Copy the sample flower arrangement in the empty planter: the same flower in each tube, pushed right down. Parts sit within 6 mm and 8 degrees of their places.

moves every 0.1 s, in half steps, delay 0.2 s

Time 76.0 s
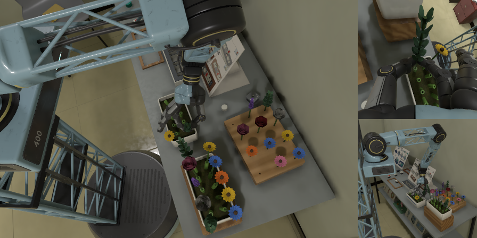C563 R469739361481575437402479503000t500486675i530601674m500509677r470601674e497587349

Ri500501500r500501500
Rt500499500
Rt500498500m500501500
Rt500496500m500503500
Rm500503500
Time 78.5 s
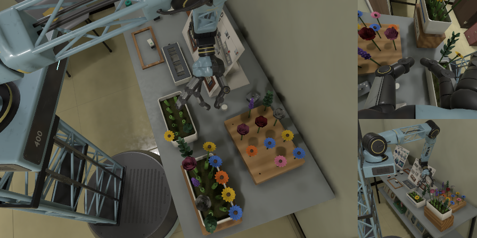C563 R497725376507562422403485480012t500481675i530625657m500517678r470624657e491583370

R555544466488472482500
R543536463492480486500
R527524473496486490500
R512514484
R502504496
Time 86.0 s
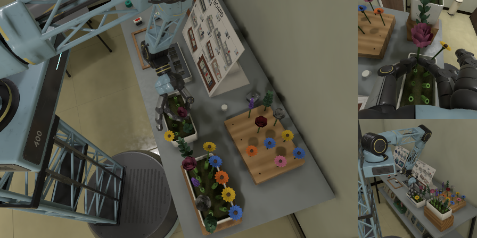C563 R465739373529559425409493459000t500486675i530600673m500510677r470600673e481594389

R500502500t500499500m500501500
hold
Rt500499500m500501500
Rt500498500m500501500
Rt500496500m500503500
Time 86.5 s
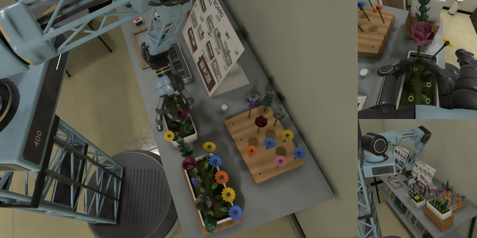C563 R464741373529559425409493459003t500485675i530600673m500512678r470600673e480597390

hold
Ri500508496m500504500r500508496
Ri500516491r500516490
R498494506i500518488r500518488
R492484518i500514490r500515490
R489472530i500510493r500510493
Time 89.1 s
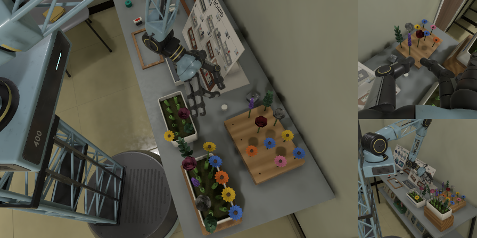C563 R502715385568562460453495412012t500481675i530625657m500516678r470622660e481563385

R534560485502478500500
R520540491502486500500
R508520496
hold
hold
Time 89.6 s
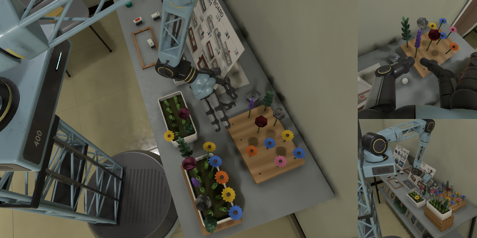C563 R513730382575563477474496404012t500481675i530625657m500516678r470622660e485575382

hold
R506518496
R514536494
R522552491500498502500
R530552493
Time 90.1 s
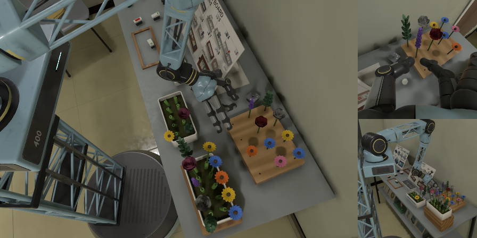C563 R514733381575563478475496403012t500481675i530625657m500516678r470622660e485576381

R534550491
R538540489500500500500
R538530487
R536520489t500501500m500499500r500503497
R530514489t500504500m500496500
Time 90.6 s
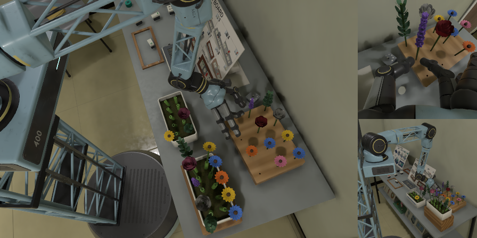C563 R522744379575563478475496403012t500481675i530625657m500516678r470622660e487587379

R524508493
R514504496t500504500m500496500
Rt500504500m500496500
Rt500504500m500496500
Rt500499500m500499500
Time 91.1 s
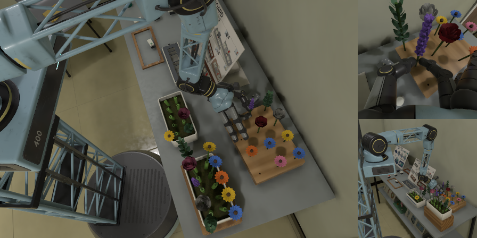C563 R528747377575563478475496403004t500485675i530625657m500512678r470621661e488590376

Rt500502499i500498502m500496498r500503497
R500490500t500504498i500493506m500493497r500499501
R500470500r500495504
R500450500t500505498i500492506r500494504
R500436500i500492506r500494504e498436500
R502430500i500492506r500493505e496430500
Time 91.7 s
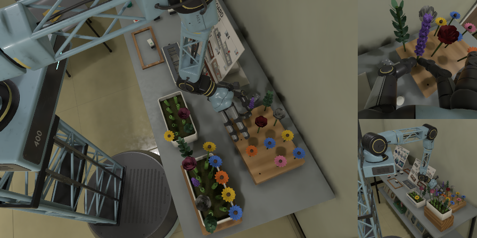C563 R528745378575563479476496403001t500486675i530619662m500510678r470618663e489588376

R502430500i500492505r500492505e494430500
R500446500i500493504r500492505
R500474498i500495503
Ri500494503r500495502
R502500500
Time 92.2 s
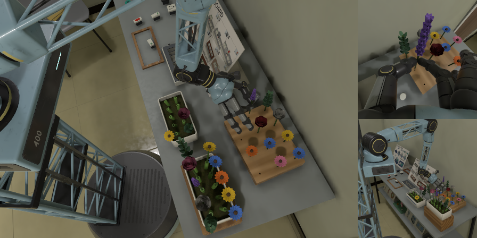C563 R528729378575563479476496403000t500487675i530607670m500510678r470606671e488572375

Ri500495502r500496502
hold
hold
R482486504500502500500
R462470509500502502500
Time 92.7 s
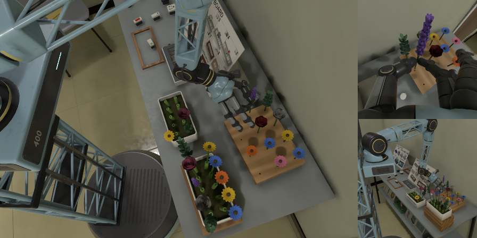C563 R528728378575563479476496403000t500487675i530600673m500510678r470600673e488571375

R436452516498504502500
R422444516498506504500
R411442520498510506500
R406442519496510506500
R400448517496510506500
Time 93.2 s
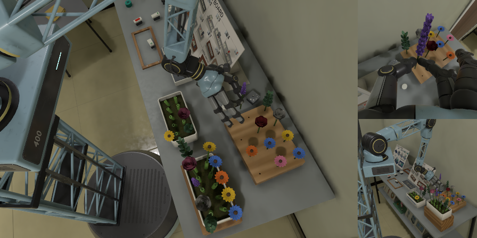C563 R517720380573564477473495404000t500487675i530599674m500510678r470600674e485563378

R396454513496508504500
R392470509498506504500
R390486507
R390510501
R394534499498502500500
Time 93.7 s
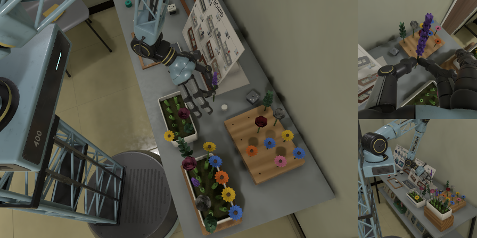C563 R492708383569567471467492406000t500487675i530599674m500510678r470600674e479553385

R408552497
R422560498
R444554496
R460542497
R480524499
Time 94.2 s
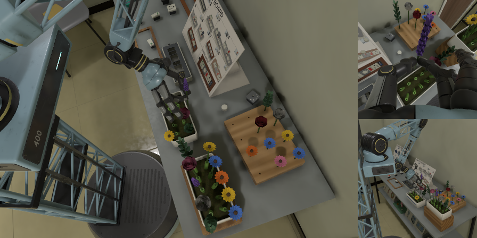C563 R468716383568567470467492406000t500487675i530599674m500510678r470600674e474567397

hold
hold
hold
R494510502
R488522504
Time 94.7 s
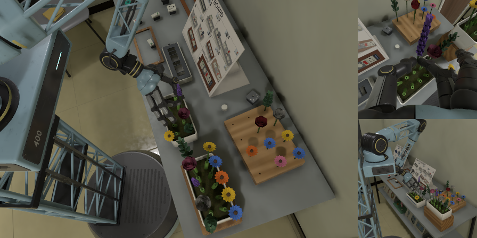C563 R463722383568567470466492406000t500487675i530599674m500510678r470600674e473575400

R486528504e490528516
R490526502500498500500
R494522502
R496520500
R500516500
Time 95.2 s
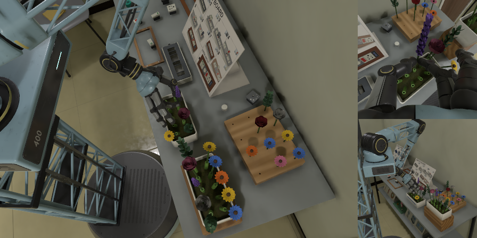C563 R461727384568567470467492406000t500487675i530599674m500510678r470600674e471580403

R498516498
hold
hold
hold
R500500500
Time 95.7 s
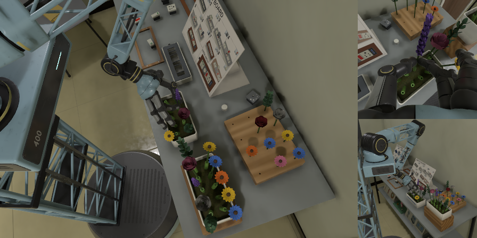C563 R460731384568567470467492406000t500487675i530599674m500510678r470600674e471585404

hold
R500506500
R500516500
R498526498
R498528498
R498520498t500502499m500497499
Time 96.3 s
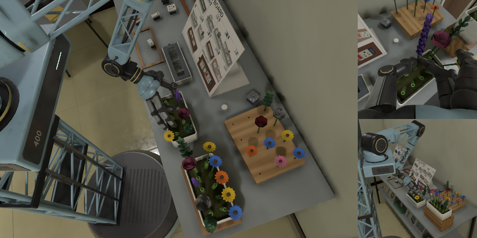C563 R460733384568567470467492406000t500487675i530599674m500510678r470600674e471586404

R500506500t500499500m500499500
Rt500499500m500501500
Rt500499500m500501500
Rt500499500m500501500
Rt500498500m500502500
Rt500496500m500504500
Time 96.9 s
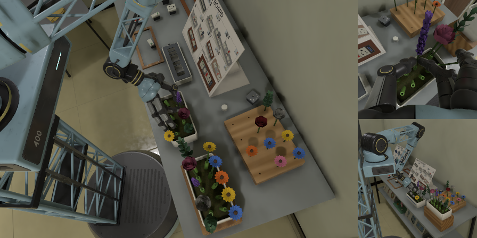C563 R460736384568567470467492406002t500486675i530599674m500511678r470600674e470590404

R500498500i500502499r500502499
Ri500512493m500503500r500513492
Ri500515491m500502500r500518489
Ri500514491m500502500r500518488
R494496502i500511492r500512491
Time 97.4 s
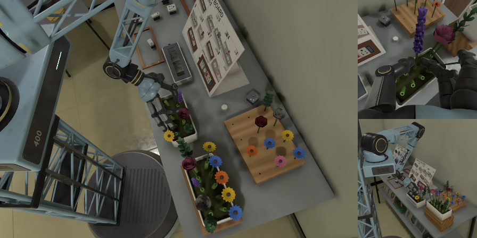C563 R460736384568567470467492406010t500482675i530606670m500515678r470607670e470589404

R482488506i500509494r500507494
R468478513t500499500i500507495r500504496
R458468517i500504496
R457458519r500502499
R459444519i500504497
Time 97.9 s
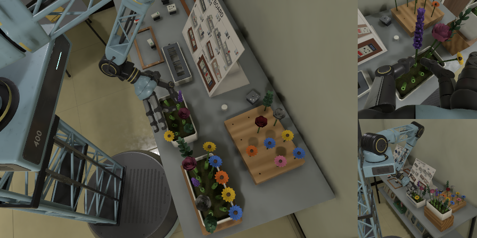C563 R456733385568567470467492406012t500481675i530623659m500517678r470623658e469588405

R466436517i500505496
R476440515
R492448512500502500500i500501499
R519452520500504498500
R545446525500508496500
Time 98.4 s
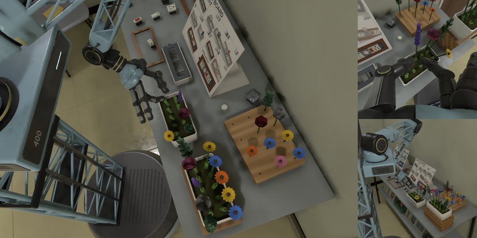C563 R447719390568567471467492406013t500481675i530625657m500517678r470625657e466578409

R571440528500512494500
R589438526500514492500
R604448515500516492500
R612466503498518490500
R616488489498518490500
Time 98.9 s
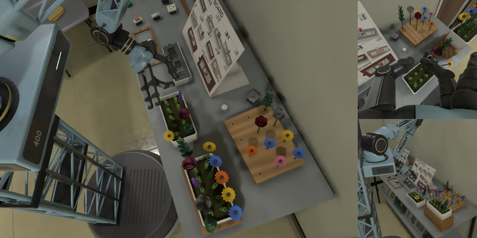C563 R462705396568564465459493409013t500481675i530625657m500517678r470625657e469562402

R613510475500516490500
R609526463500512492500
R603540453500508496500
R597550447
R592556443
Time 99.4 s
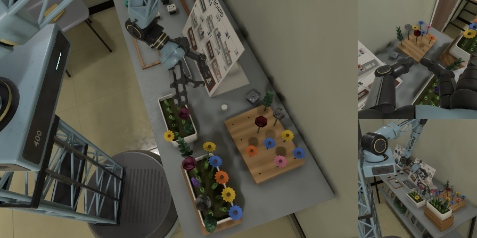C563 R490705391567559454446496416013t500481675i530625657m500517678r470625657e476557391

R584562442
R580562442
R575562444
R569556450
R553544461
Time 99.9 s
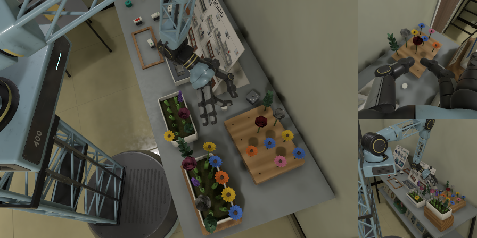C563 R513720377566559453445495417013t500481675i530625657m500517678r470625657e484568381

R533530473
R514514488
hold
R500500500
hold
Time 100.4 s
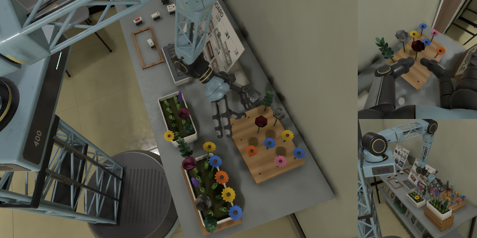C563 R523728370566559454446496416013t500481675i530625657m500517678r470625657e488575375

R500502500
R504514496
R510530492500500498500
R518546486
R524552481
R527550477
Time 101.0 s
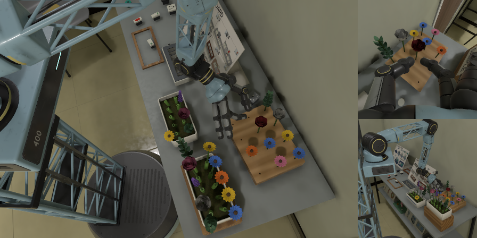C563 R524731369566559454445496416013t500481675i530625657m500517678r470625657e489578375

R531542477
R533530477
R531522479m500499500
R525514481t500503500m500496500
R522510483t500504500
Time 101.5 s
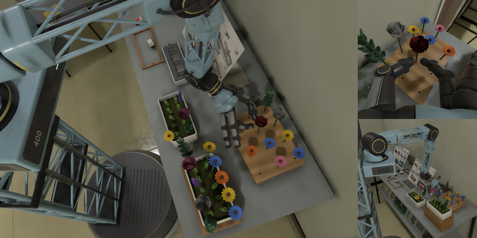C563 R531742364567558454445496416013t500481675i530625657m500517678r470625657e490589372

R514504490m500495500
Rt500504500m500495500
Rt500504500m500495500
Rt500501501m500498500
Rt500501499i500498501m500496498r500498501
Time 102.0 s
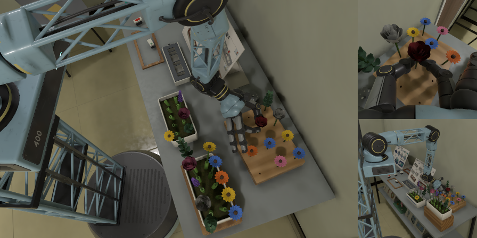C563 R536744361567559454445496416004t500485675i530625657m500512678r470625657e491591369

R500494498t500503498i500493506m500492496r500493506
R500476500i500493506m500493497r500493506
R500454500t500505498i500492506m500493497r500492506
R500436500i500492506r500492506
R500430498i500492506r500492506
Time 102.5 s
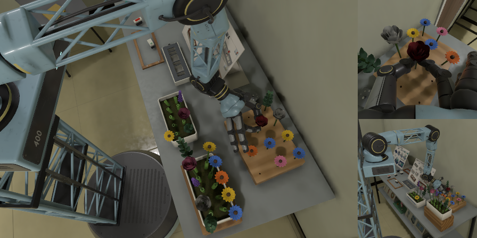C563 R536743361567559454446496416001t500485675i530619661m500510678r470619661e492589369

R500430500i500492505r500492505
R500442500i500492505r500492505
R500468500
Ri500494503r500494503
hold
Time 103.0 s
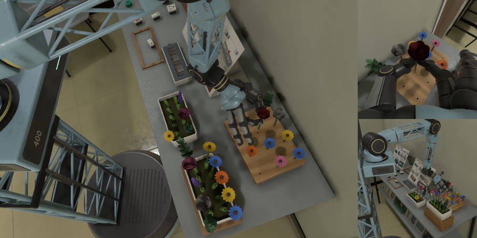C563 R536727361567559454446497416001t500486675i530607670m500510678r470607670e491573367

hold
R500482496500508500500
R500464490500516500500
R503452478500526500500
R505454466500534500500
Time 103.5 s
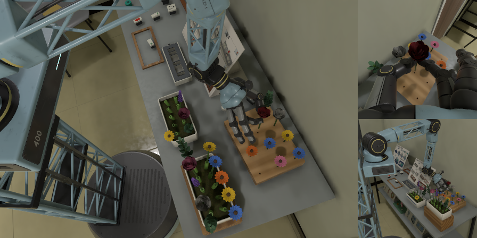C563 R536725360566559453444496417001t500486675i530601673m500510677r470601673e491572367

R507460458500538500500
R507470454500540500500
R505482454500540500500
R503490454500540500500
R505498454500540500500
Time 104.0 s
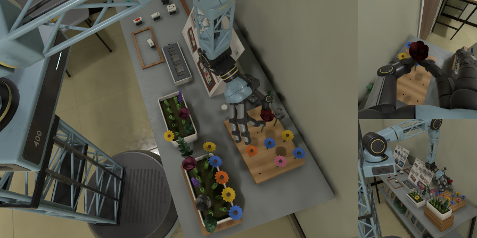C563 R536714352551559437424497435000t500486675i530601673m500510677r470601673e492564360

R505502454500540500500
R503508456500538500500
R503512454500538500500
R501518454500538500500
R501522454498540500500
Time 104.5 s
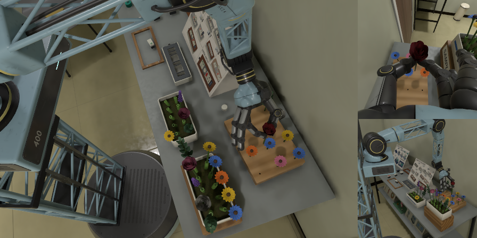C563 R537714340527559424406497465000t500486675i530601673m500509677r470601673e495567352

R501524456500538500500
R499526456500536500500
R499528458500532500500
R497530458500528500500
R497528462500522498500
